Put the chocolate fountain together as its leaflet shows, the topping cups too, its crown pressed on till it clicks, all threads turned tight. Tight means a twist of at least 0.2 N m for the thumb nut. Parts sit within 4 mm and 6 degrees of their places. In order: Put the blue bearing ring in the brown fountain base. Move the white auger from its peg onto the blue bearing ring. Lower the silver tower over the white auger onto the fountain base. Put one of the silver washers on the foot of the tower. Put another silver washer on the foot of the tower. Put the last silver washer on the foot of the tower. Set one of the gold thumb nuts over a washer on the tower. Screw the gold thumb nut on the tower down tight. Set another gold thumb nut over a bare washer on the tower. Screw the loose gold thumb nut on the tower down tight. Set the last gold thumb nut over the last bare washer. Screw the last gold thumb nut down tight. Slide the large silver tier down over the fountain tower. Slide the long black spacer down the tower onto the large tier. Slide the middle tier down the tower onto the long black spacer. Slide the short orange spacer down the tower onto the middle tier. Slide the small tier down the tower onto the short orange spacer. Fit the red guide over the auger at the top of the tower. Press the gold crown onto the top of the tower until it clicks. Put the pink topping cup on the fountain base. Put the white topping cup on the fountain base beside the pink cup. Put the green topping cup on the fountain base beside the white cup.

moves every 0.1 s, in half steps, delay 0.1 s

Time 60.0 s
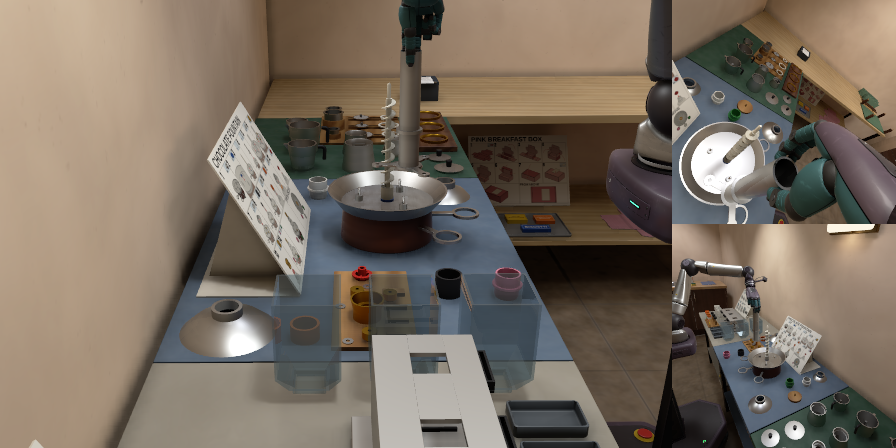C523 R537563590500600500513500599031t515523624i524568625m506568625r490543556l478542551e614509518

R502450502e498454502
R502434502e499444504
R504430503e499442504
R504434503e500442502
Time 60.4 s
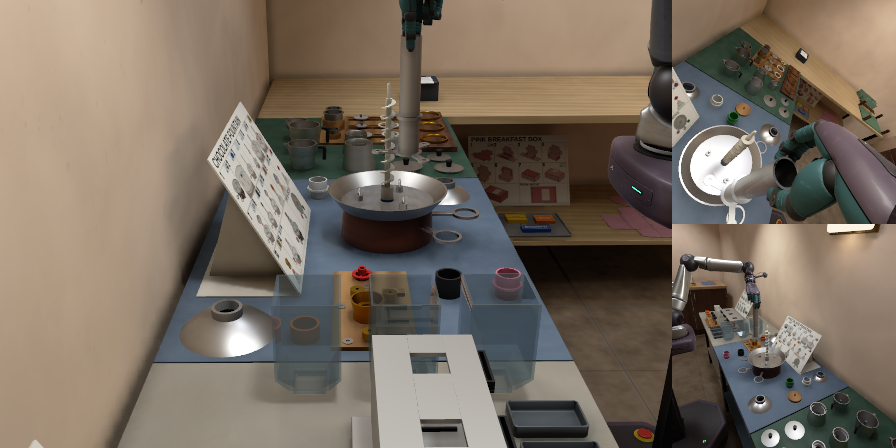C523 R537554590500600500513500599031t515523624i524568625m506568625r490543556l478542551e614501518

R502438502e498444500
R502442500e498444500
R502442502e498444500
R502442502e498444502
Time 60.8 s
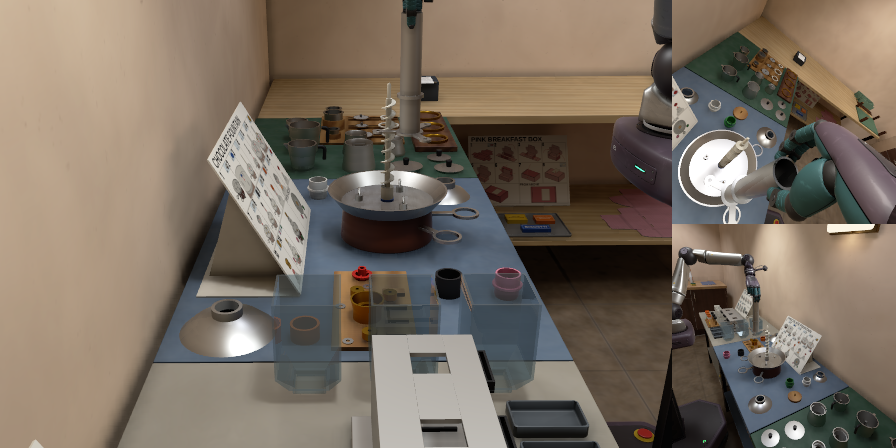C523 R537546590500600500513500599031t515523624i524568625m506568625r490543556l478542551e614494518

R504440503e498444502
R504442503e498444502
R504442503e498444500
R502442502e498444500
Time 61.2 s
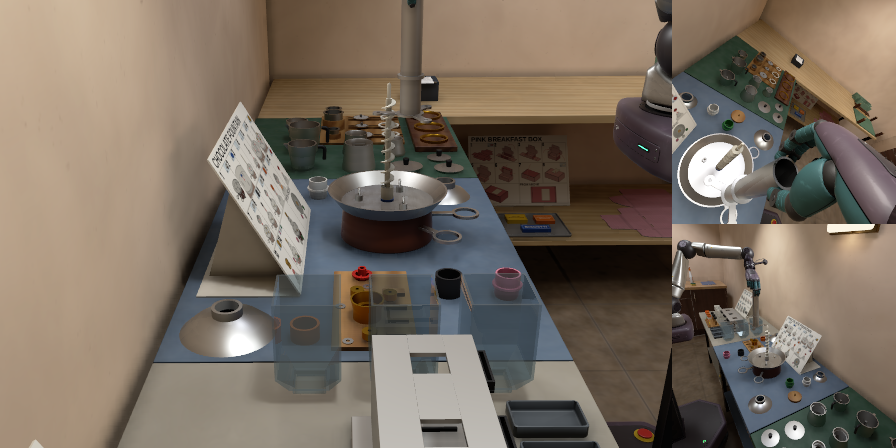C523 R537536590500600500513500599031t515523624i524568625m506568625r490543556l478542551e614483518

R502440502e498444500
R502442502e498444500
R504452501e498444500
R504466503e498456498
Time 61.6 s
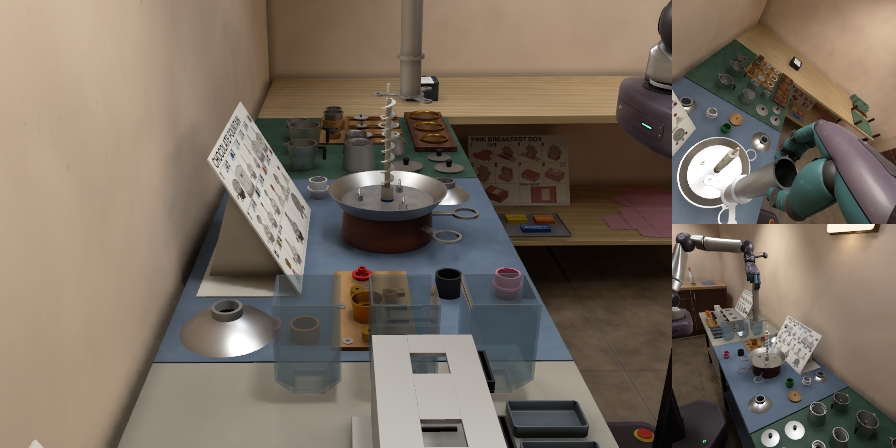C523 R537528590500600500513500599031t515523624i524568625m506568625r490543556l478542551e614476518

hold
hold
hold
hold
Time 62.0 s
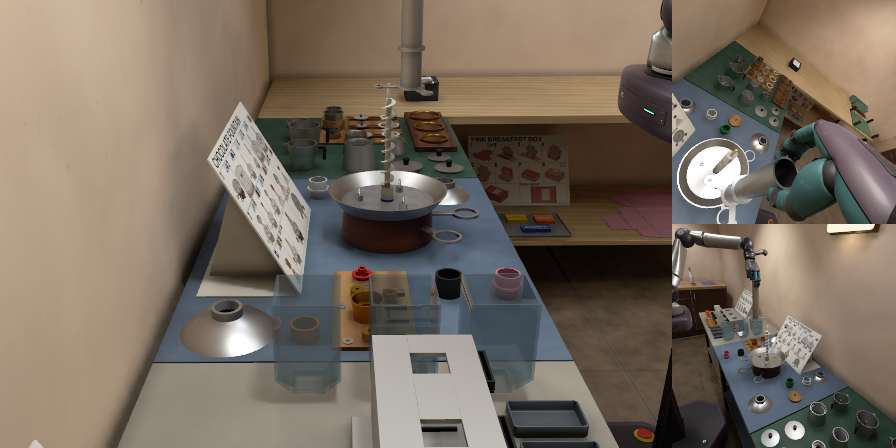C523 R537525590500600500513500599031t515523624i524568625m506568625r490543556l478542551e614471517

R501490516500498500500
R498484534500494500500
R490476563500490500500
R483472588500486500500
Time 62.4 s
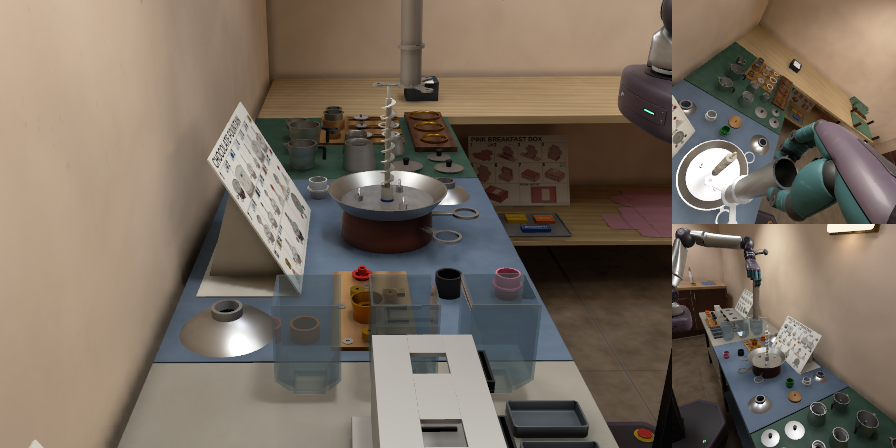C523 R537524592500600500512500599031t515523624i524568625m506568625r490543556l478542551e613470518

R476476605500486500500
R471484609500486500500
R472500592500488502500
R476514571
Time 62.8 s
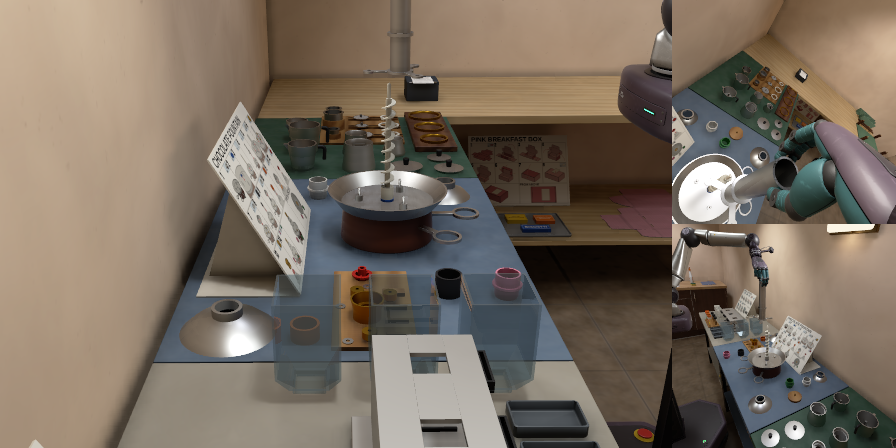C523 R533521608501600500504500600031t515523624i524568625m506568625r490543556l478542551e607470527

R486530542
R494540519500498500500
R499546506
R504544503
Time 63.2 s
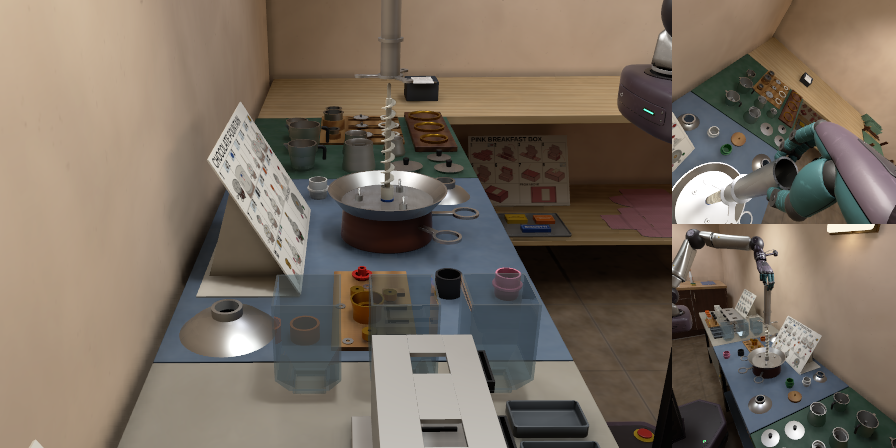C523 R530526615500600500501500600031t515523624i524568625m506568625r490543556l478542551e602471532

R504532503
hold
hold
hold
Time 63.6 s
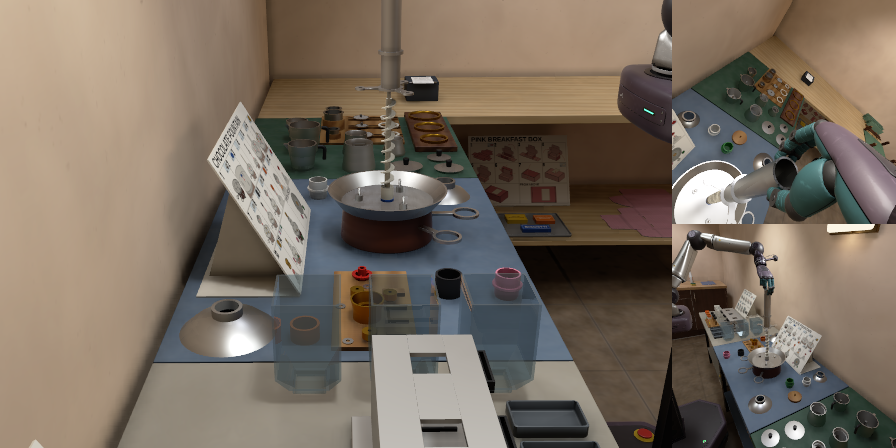C523 R530531615500600500501500600031t515523624i524568625m506568625r490543556l478542551e601473531

hold
R502498500
R500500500
R500502500500502500500
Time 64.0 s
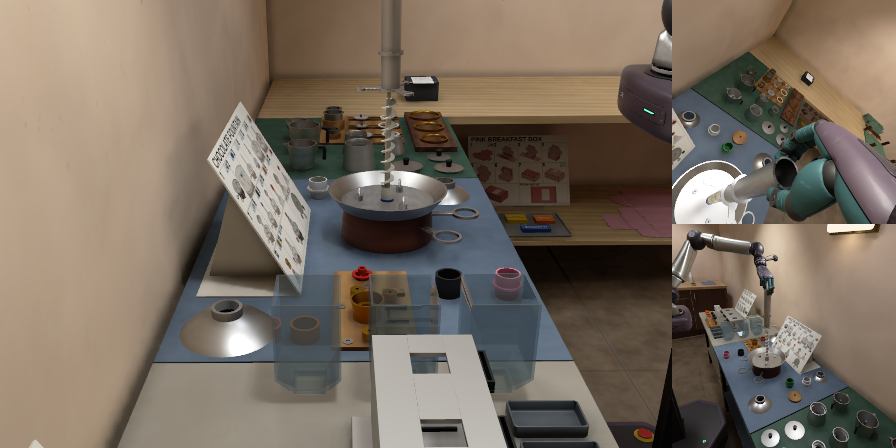C523 R530532615500600500501500600031t515523624i524568625m506568625r490543556l478542551e601473531

R500502500
R502508500
R502514500
R504530501
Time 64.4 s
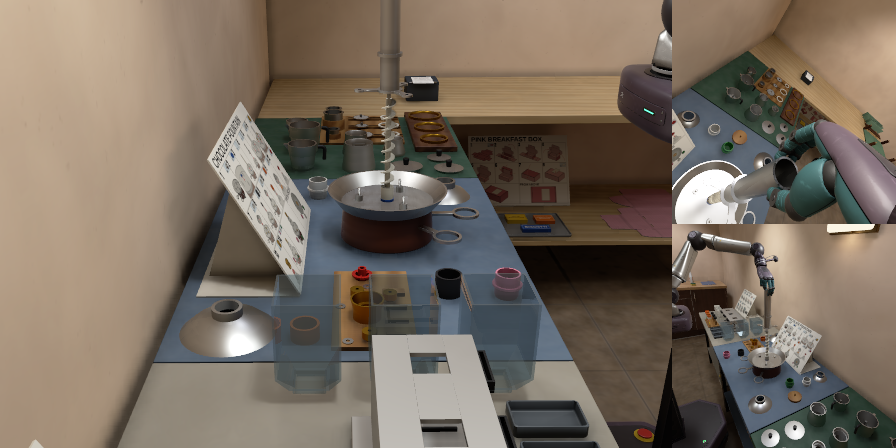C523 R529533614501600500502500600031t515523624i524568625m506568625r490543556l478542551e600473531

R502546500
R504568503
R502584502
R504596503
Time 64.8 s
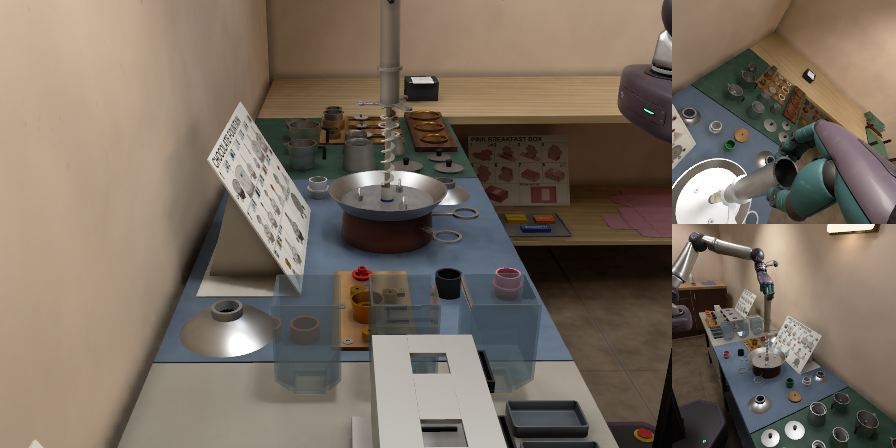C523 R529542614501600500502500600031t515523624i524568625m506568625r490543556l478542551e598476530

R504600501
R504600501
R504600501
R504600501
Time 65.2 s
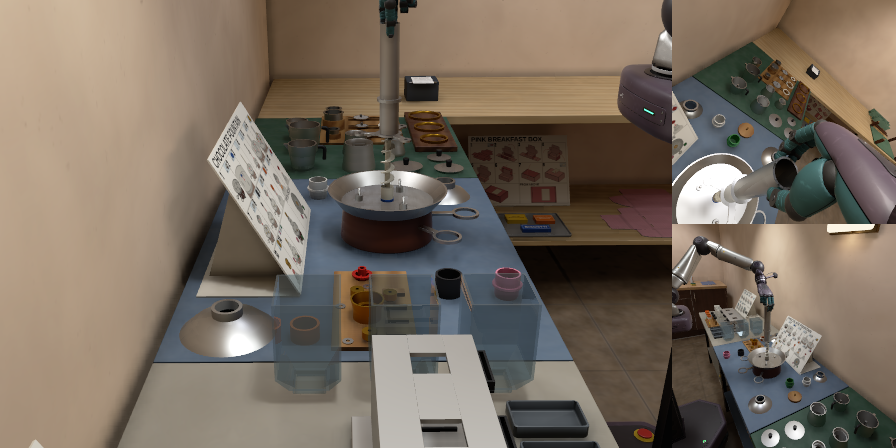C523 R529559615501600500502500600031t515523624i524568625m506568625r490543556l478542551e593480528

R502600500
R504590501
R504578503
R504560501
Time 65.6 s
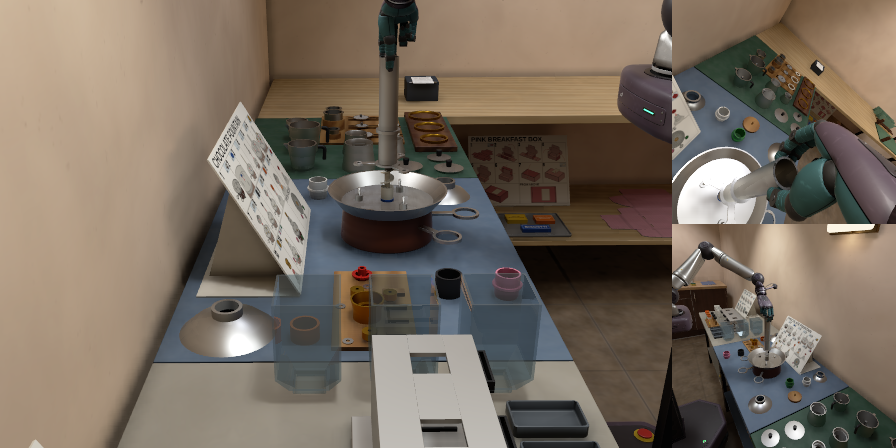C523 R529574615501600500502500600031t515523624i524568625m506568625r490543556l478542551e587486528

R504546501
R502532500
R502524500
hold
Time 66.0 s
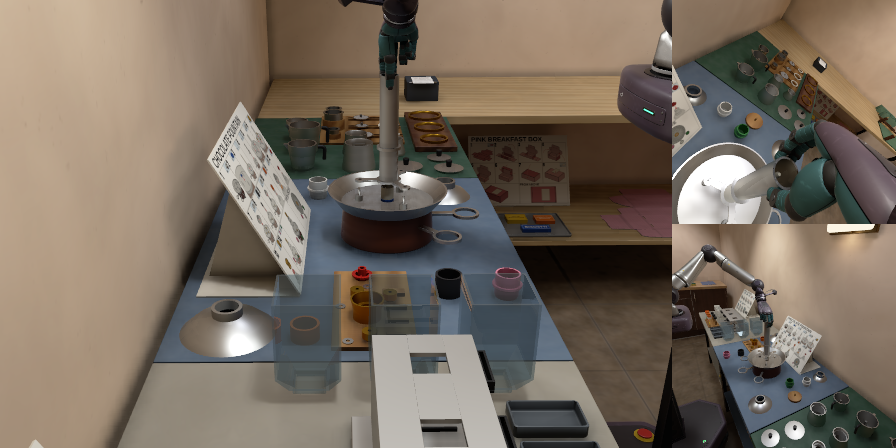C523 R529581614501600500502500600031t515523624i524568625m506568625r490543556l478542551e585489528

hold
hold
hold
R504504503500500502500
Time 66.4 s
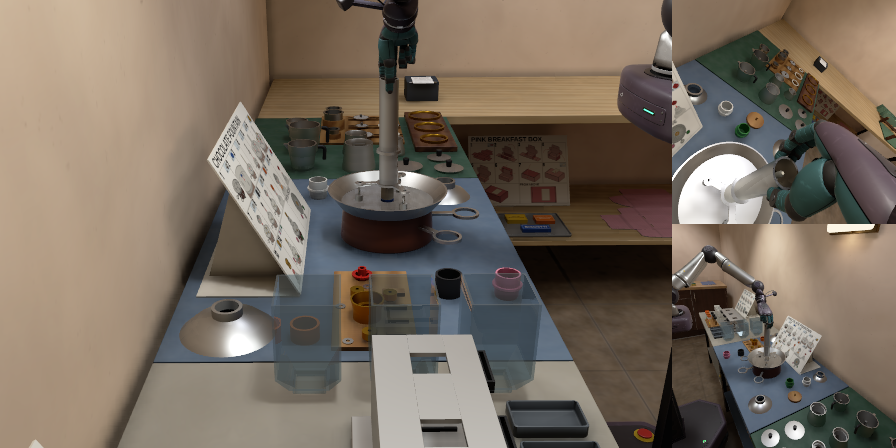C523 R529582614500600500502500600031t515523624i524568625m506568625r490543556l478542551e584490528

R504512503
R504520501
R504524501
R502524500
